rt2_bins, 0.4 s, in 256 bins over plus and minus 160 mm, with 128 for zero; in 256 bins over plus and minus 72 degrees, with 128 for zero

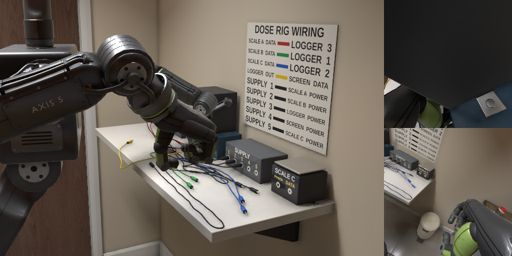R 279 -420 262, 0 23 -97, 96 26 6, 10, tips 18 29 106, 17 65 108, 6 43 74, -10 40 66, -21 39 60. L 526 418 23, 21 1 -98, 31 -95 6, 0, tips 15 -37 105, 19 -56 108, 6 -45 63, -10 -43 56, -22 -41 51. Base. Camera 146 -1071 504, 21 94 -25, 98 -22 1

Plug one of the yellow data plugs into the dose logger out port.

0 129 128 128 128 128 128 228 128 128 128 128 128 128 128 128 128 128 128 128 128 128 128 124 128 127 128 128 128 254 123 148 141 123 108 143 128 128 128 128 128 128 128 128 128 128 128 128
